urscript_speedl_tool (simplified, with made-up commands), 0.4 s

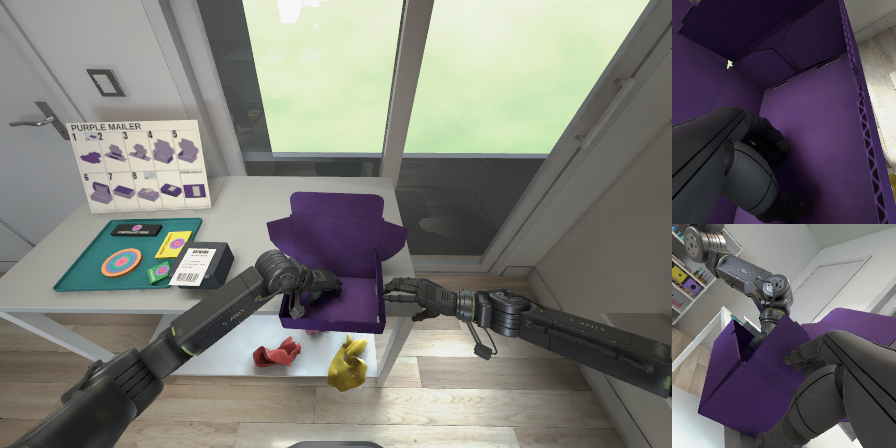R 147 539 273, -61 77 21, -73 -64 25, 81, tips 13 -11 103, 17 87 105, 3 90 105, -11 90 102, -24 88 86. L -30 601 327, -1 100 0, -88 -1 -48, 44, tips 12 -12 104, 17 -68 104, 3 -68 104, -11 -71 102, -23 -72 92. Base. Head 0 45. Camera 1415, 0 71 71, 100 0 0

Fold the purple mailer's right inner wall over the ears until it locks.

right: speedl(in_tool([-0.033, 0.064, 0.048, 0.32, 0.24, -0.34]), a=5)
right: rq_move(0)
right: set_thumb([0.000, 0.000, 0.000])
right: set_index([0.000, -0.002, 0.002])
right: set_middle([0.000, 0.000, 0.000])
right: set_ring([0.000, 0.000, 0.000])
right: set_little([0.000, 0.000, 0.000])
left: speedl(in_tool([-0.001, 0.000, 0.001, 0.00, 0.00, 0.00]), a=5)
left: rq_move(106)
left: set_thumb([0.000, 0.000, 0.000])
left: set_index([0.000, 0.000, 0.000])
left: set_middle([0.000, 0.000, 0.000])
left: set_ring([0.000, 0.000, 0.000])
left: set_little([0.000, 0.000, 0.000])
set_base([0.000, 0.000, 0.000])
set_head([0.00, 0.00])
